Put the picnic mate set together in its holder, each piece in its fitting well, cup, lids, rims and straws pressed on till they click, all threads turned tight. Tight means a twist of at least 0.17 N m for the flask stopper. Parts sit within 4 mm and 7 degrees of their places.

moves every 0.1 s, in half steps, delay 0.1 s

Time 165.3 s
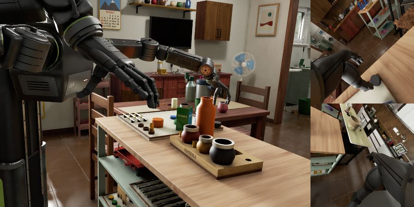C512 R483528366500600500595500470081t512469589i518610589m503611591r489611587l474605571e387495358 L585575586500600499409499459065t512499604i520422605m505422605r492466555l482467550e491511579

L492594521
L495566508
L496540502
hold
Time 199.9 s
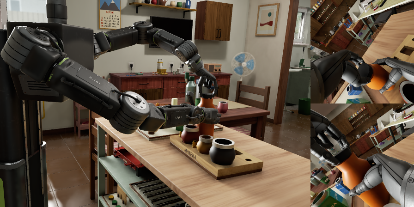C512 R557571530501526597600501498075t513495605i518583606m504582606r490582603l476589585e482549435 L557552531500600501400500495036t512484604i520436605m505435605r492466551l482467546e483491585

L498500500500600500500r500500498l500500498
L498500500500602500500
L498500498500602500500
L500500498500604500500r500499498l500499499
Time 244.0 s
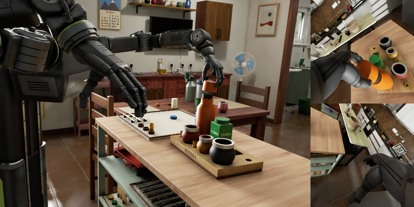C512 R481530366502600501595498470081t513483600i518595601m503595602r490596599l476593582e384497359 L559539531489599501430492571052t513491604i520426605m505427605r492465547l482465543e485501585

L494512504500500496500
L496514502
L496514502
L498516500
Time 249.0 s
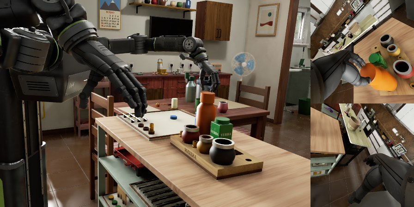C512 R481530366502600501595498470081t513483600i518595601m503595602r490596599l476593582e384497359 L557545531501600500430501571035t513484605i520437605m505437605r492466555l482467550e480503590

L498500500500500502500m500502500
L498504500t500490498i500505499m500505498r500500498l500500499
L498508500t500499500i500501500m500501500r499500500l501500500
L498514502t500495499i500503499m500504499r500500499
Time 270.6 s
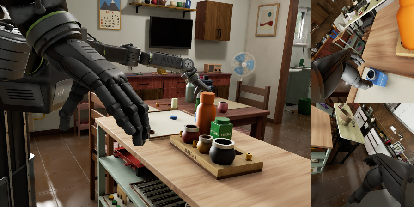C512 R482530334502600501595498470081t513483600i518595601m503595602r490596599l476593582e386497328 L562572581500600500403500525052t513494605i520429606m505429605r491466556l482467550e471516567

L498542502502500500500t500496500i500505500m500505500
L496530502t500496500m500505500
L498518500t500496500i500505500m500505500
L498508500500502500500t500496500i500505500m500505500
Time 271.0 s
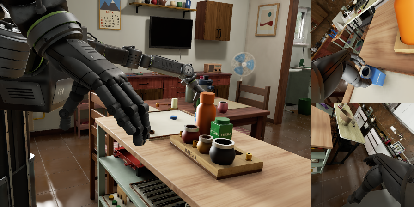C512 R483530334502600501595498470081t513483600i518595601m503595602r490596599l476593582e385496328 L562579581500600500403500525042t513489605i520433606m505434605r491466556l482467550e472518565

L498502500t500496500i500506500m500505500
Lt500496500i500506500m500505500
L498498498500502500500t500496500i500506500m500505500
Lt500496500i500506500m500505500
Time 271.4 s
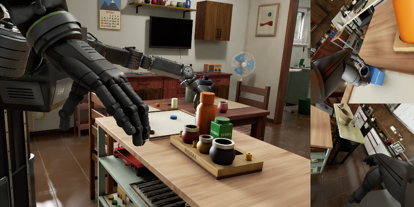C512 R482530334502600501595498470081t513483600i518595601m503595602r490596599l476593582e385496328 L562580581500600500404500526031t513484605i520440606m505441605r491466556l482467550e473519565

Lt500495500i500507500m500505500
L496498500500502500500t500499500i500502500m500501500
Lt500491498i499504498m500503498r500500499l500500499
L496498500500502500500t501483496i499507497m500505497r500500497l500500498
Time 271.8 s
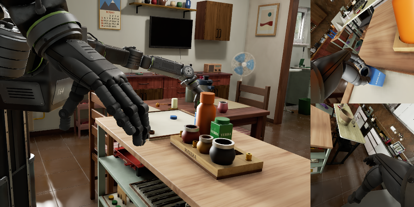C512 R482530334502600501595498470081t513483600i518595601m503595602r490596599l476593582e385496328 L562580581500600500404500527027t513484605i520444606m505444606r491466556l482467550e473519565

L498498500500502500500t502479494i498510496m500508496
L498494500m500508497l501500498
L500478498t502480495i498512497m500509497r500500498l501500498
L505456492t502481495r500500498
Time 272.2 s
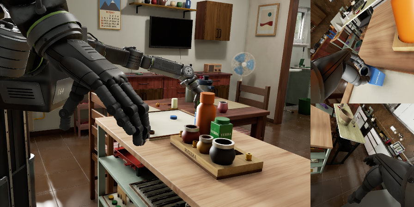C512 R483530334502600501595498470081t513483600i518595601m503595602r490596599l476593582e385496328 L562581581499600500404499528025t513481604i520443605m505444604r492466553l482467548e473519565

L524434474498500500500r500500498l500500498
L546420452
L568416427496498502500r500500498l500500498
L579416410496498502500
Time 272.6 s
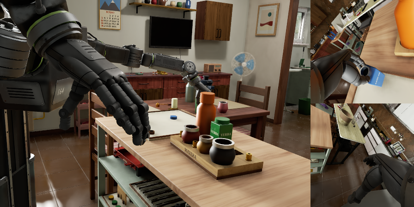C512 R482529334502600501595498470081t513483600i518595601m503595602r490596599l476593582e385496328 L565573579499600499404500528025t513481604i520444606m505444605r492466551l482467546e474516564

L581420396494498504500
L577422388494496504500r500499498l500499498
L570424381494496502500
Re500500500 L562424377494496502500e555464444
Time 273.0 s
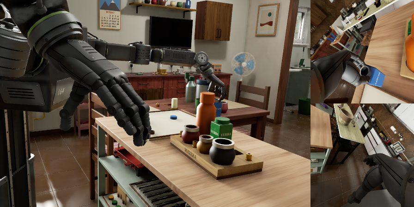C512 R483530334502600501595499470081t513483600i518595601m503595602r490596599l476593582e385496328 L577561564498600496404499527025t513481604i520444606m505444605r492466549l482466544e484513557

L552426372494496502500e550462448
L543428367492498503500r500499499l500499500e540462449
Re504504498 L531430362492496503500e531464458
L519432359492496501500e523466468
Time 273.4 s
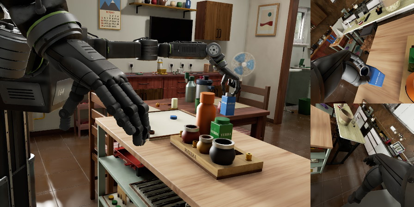C512 R483530334502600501595498470081t513483600i518595601m503595602r490596599l476593582e385496328 L586551545496600493403498525025t513481604i520444606m505444605r492465548l482465543e492508549

L505438358492496501500e518468475
L492444355492496503500e514470479
L480456352492498503500e505470484
L468470353492498503500
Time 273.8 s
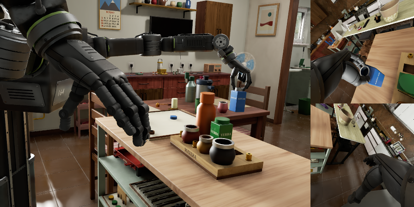C512 R483530334502600501595499470081t513483600i518595601m503595602r490596599l476593582e385496328 L588540521495599488403498523025t513481604i520444606m505444605r492464547l482465543e495501544

L459498358492498503500
L454530370492498503500
L458572396
L466608425496498502500
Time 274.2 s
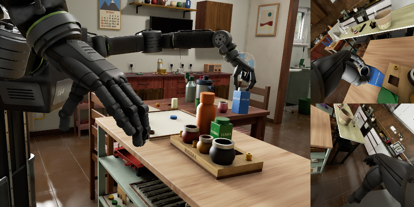C512 R482530334502600501595499470081t513483600i518595601m503595602r490596599l476593582e385497328 L584539501494599485402497522025t513481604i520444606m505444605r492464547l482465543e495500544

L477628456e508546495
L486632477e509548493
L491616489498500500500e507542493
L494594498
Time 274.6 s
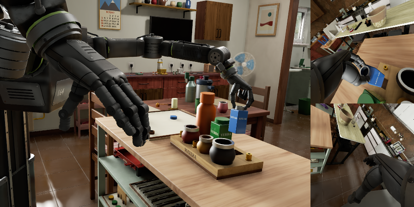C512 R483530334502600501595498470081t513483600i518595601m503595602r490596599l476593582e385496328 L580557492493598484402496521025t513481604i520444606m505444605r492464547l482465543e496506543

L496564500
L496538502
hold
hold
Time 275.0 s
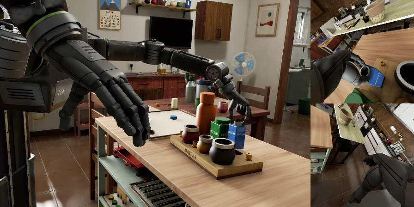C512 R483530334502600501595498470081t513483600i518595601m503595602r490596599l476593582e385496328 L579569491493598483402497521025t513481604i520444606m505444605r492464547l482465543e497511542

hold
hold
hold
hold
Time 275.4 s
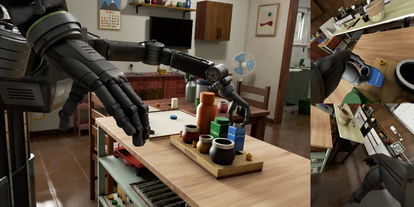C512 R482530334502600501595498470081t513483600i518595601m503595602r490596599l476593582e385496328 L579570491493598483402497521025t513481604i520444606m505444605r492464547l482465543e497511542

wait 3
L496500502t503480495r499499500
L496504500498500498500
L494508498
L496508500
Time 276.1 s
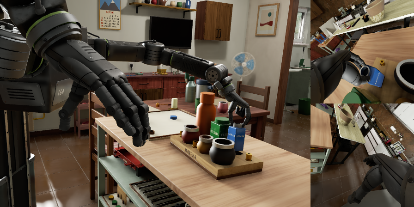C512 R482530334502600501595498470081t513483600i518595601m503595602r490596599l476593582e385496328 L579571491493598483402497521025t513481605i520444606m505445605r491464547l482465543e497511542

L498508504
L501508508
L501506510
L501506510
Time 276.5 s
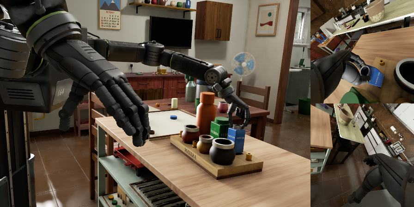C512 R482530334502600501595498470081t513483600i518595601m503595602r490596599l476593582e385497328 L579572491494598483402498521025t514482605i520444606m505445605r491464547l482465543e496512543

L501506510
L501506508
L501506508
L500508504
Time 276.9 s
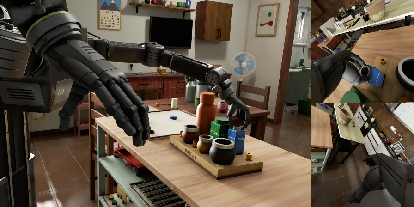C512 R482530334502600501595498470081t513483600i518595601m503595602r490596599l476593582e385496328 L580574493494598483402498521025t514482605i520444606m505445605r491464547l482465543e496513543

L496508500502500498500
L495508494506500496500
L493506489510500497500
L493506487510500495500
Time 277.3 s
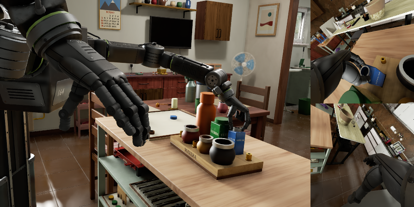C512 R483530334502600501595498470081t513483600i518595601m503595602r490596599l476593582e385496328 L580575493494598483402498521025t514482605i520444606m505445605r491464547l482465543e497513542

L491504487510500495500
L491504485510500495500t501480494i499511497m499507498
L491506487510500495500
L493508489508500497500
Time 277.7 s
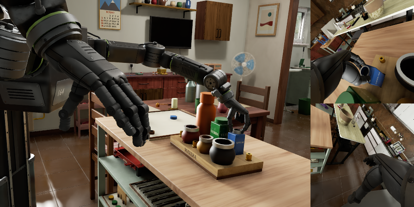C512 R483530334502600501595498470081t513483600i518595601m503595602r490596599l476593582e385496328 L579577491497599490402499521025t513481605i520444606m505444605r491464547l482465543e497513541

L495510492506500496500
L496512496
L496512498
L496512500e505498492
